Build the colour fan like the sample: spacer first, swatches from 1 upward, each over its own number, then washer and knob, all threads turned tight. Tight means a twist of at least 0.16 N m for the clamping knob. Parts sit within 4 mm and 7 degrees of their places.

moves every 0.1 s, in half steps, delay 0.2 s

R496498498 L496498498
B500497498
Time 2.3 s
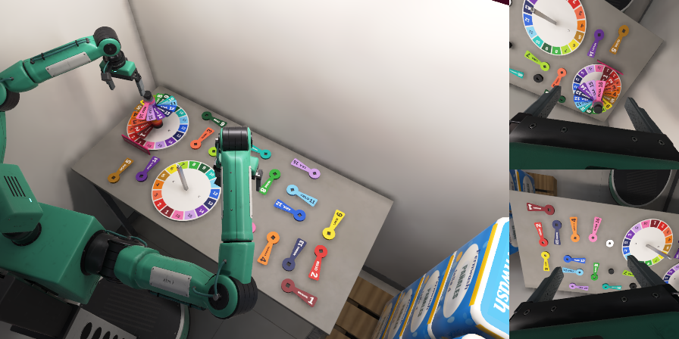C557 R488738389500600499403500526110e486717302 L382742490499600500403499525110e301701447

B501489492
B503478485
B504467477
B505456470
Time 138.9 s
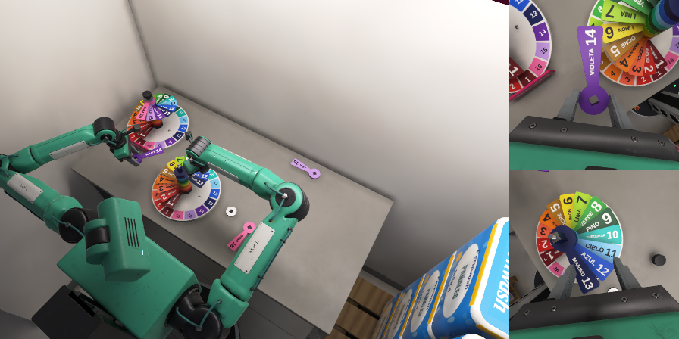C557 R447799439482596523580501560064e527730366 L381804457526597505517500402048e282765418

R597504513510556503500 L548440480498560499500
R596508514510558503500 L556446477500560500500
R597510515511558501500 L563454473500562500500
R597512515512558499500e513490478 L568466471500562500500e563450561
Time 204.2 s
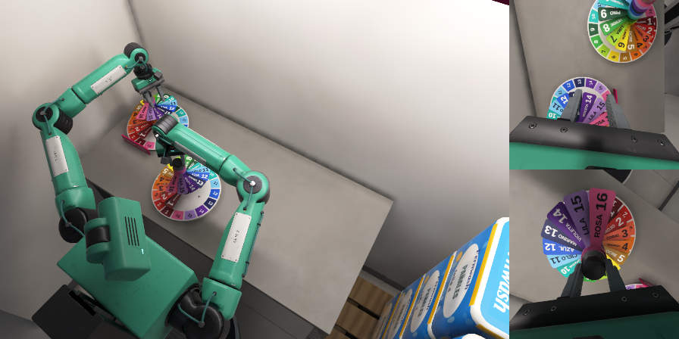C557 R425792442499600499401499487036e499743385 L402773504517597480425500433041e325739453

R502498496500562500500
R502498496500590500500e496484498
R502498496500606500500
R500498496501610498500
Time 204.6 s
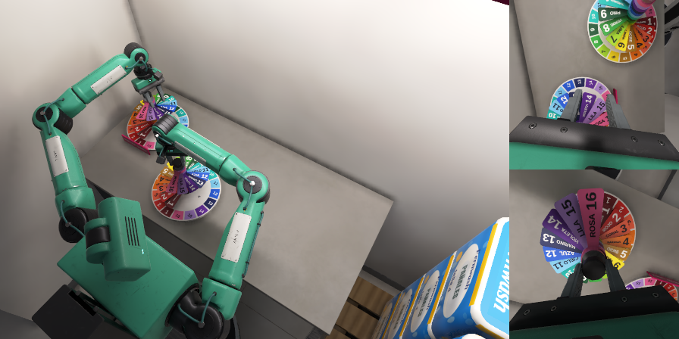C557 R425792442499600499401499511036e499742385 L402773504517597480425500433041e326739453

R499498497501610498500
R499498497500612500500
R499498497500612500500
R499498497500612500500
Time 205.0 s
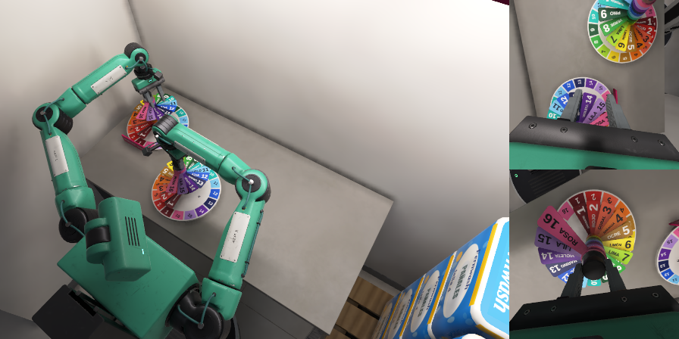C557 R426792442499600499445500583036e499737384 L402773504517597480425500433041e326739453

R498498499500612500500
R498498499500612500500
R497498501500614500500
R499498502500612500500e487476496
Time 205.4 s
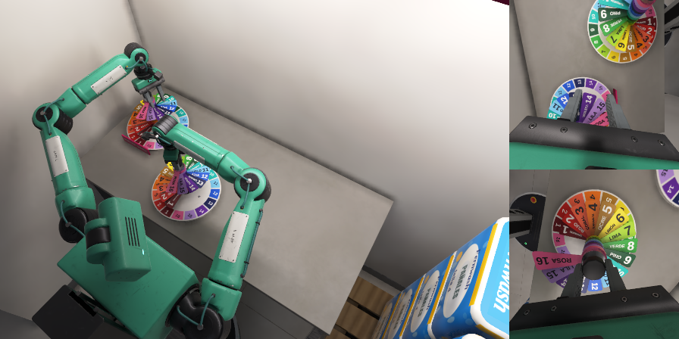C557 R426792442500600499512501599036e498734383 L402773503517597480425500433041e325739453

R499498502500612500500
R499498502502612501500
R499498502502612501500
R501498503503612499500
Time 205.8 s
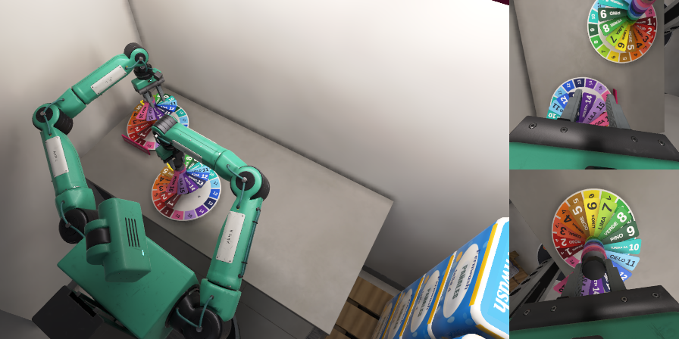C557 R425792441500600498586501551036e496728382 L402773503517597480425500433041e326739453

R501498503503612499500
R501498503503614499500
R503498504501604498500
R503498504501584498500
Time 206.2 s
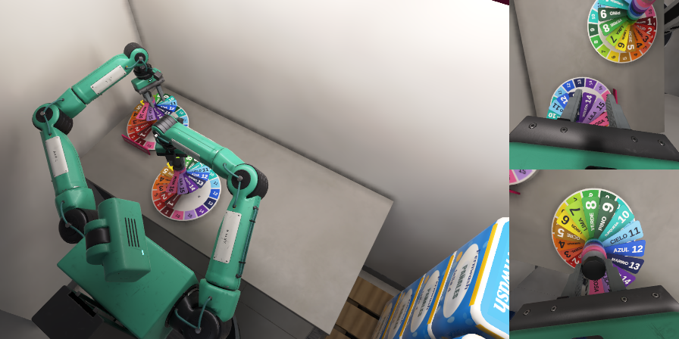C557 R425792441499600498596500473036e494723380 L402773503517597480425500433041e326739453

R503498504501566498500
R503498504502556496500
R504498502502554496500
R504498502501552498500
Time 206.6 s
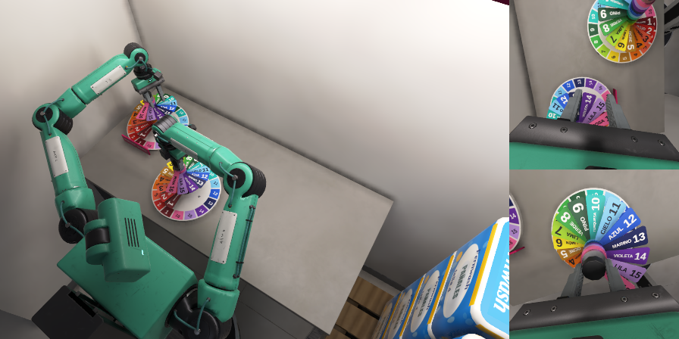C557 R425792441498600498570500428036e493720379 L402773503517597480425500433041e326739453

R504498502501552498500
R505498503501552498500
R504498502501552498500
R504498502501552498500
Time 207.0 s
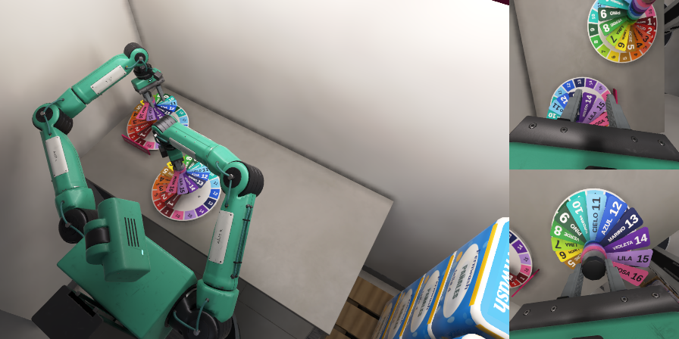C557 R425792441499600498538499408036e491717378 L402773504517597480425500433041e326739453

R504498500501544498500
R504498500500524500500
hold
hold
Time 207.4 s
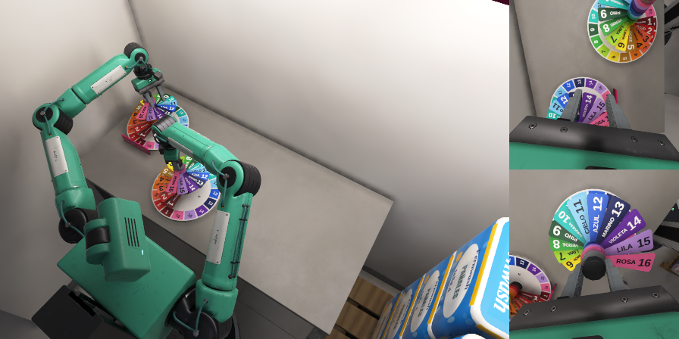C557 R425792442499600499504499400037e489714377 L402773504517597480425500433041e326739453

R502498496500500500500
hold
hold
hold
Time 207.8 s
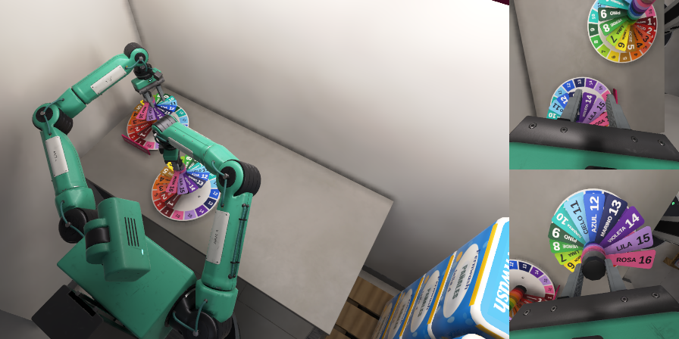C557 R425792442498600498501498400037e489714377 L402773504517597480425500433041e326739453

R500498496
hold
hold
hold
R502498496500500500520
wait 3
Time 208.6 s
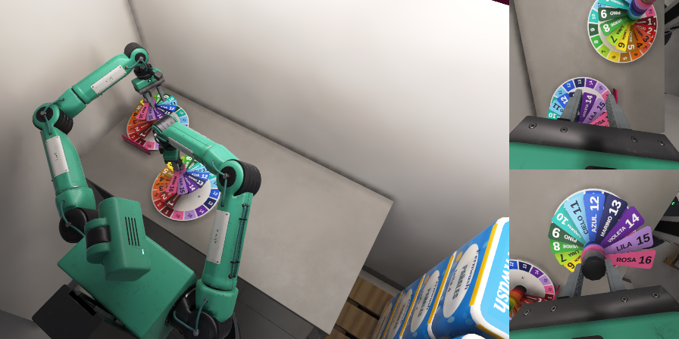C557 R425792442498600498502498400053e489714377 L402773504517597480425500433041e326739453

R499496497
R504482497501502498500
R511464492
R532444471
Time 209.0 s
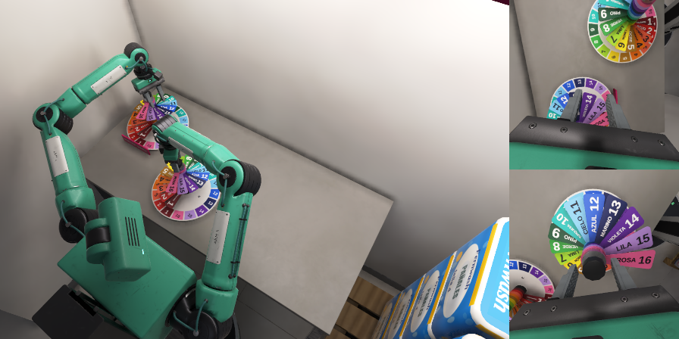C557 R425791442499600498501498400057e489713377 L402773504517597480425500433041e326739453

R554436446
R575444426
R582462418
R573474427
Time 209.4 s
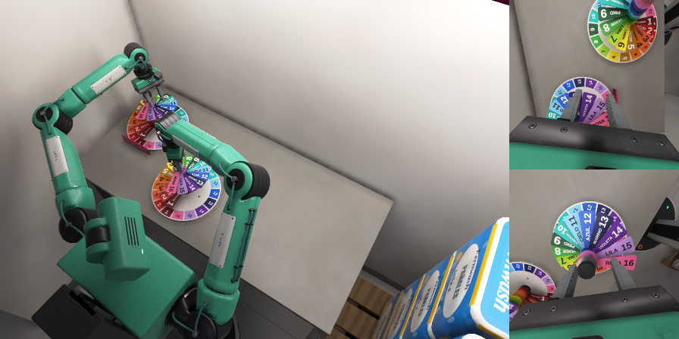C557 R435780433499600499501499400057e500704368 L402773504517596480425500433041e326739453

R558480442
R538484461
R522488475
R509492487
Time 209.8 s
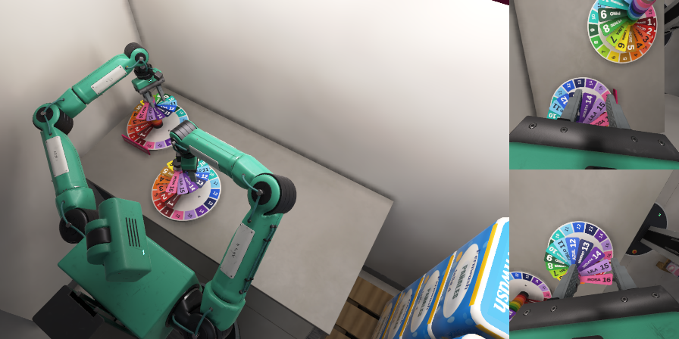C557 R447775421499600499501499400057e513699357 L402773504517597480425500433041e326739453

R505496494
hold
hold
hold
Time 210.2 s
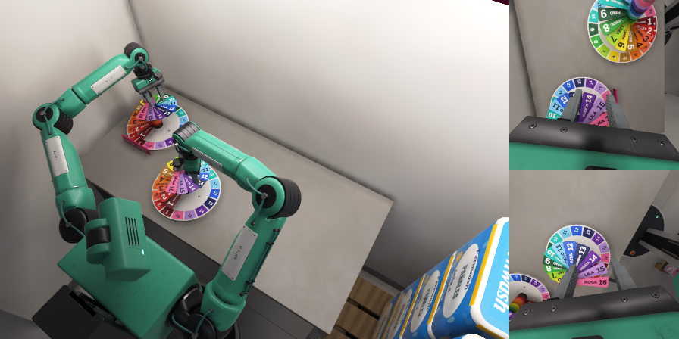C557 R449775420499600499501499400057e514699355 L402773504517597480425500433041e326740453

hold
hold
hold
hold
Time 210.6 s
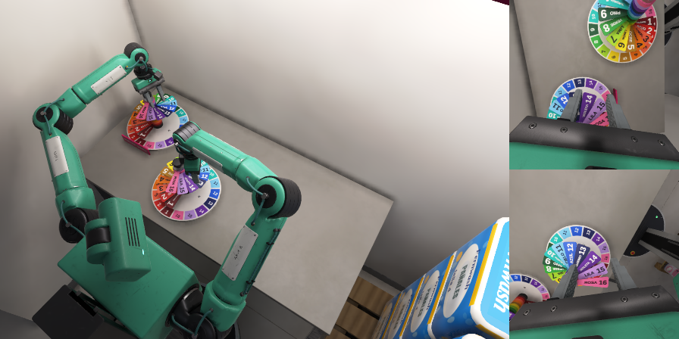C557 R449775420499600499501499400057e514699355 L402773504517597480425500433041e326739453

hold
hold
hold
hold
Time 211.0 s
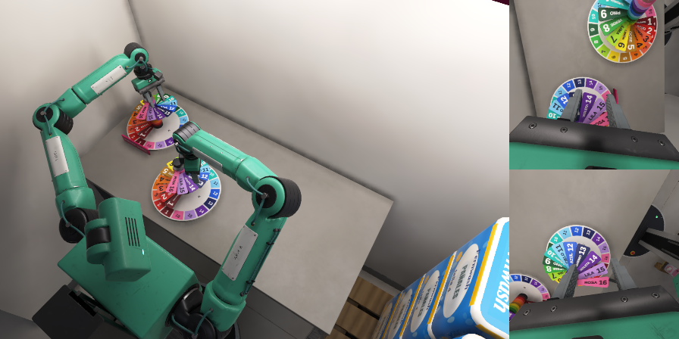C557 R449775420499600499501499400057e514699355 L402773504517597480425500433041e326739453

done
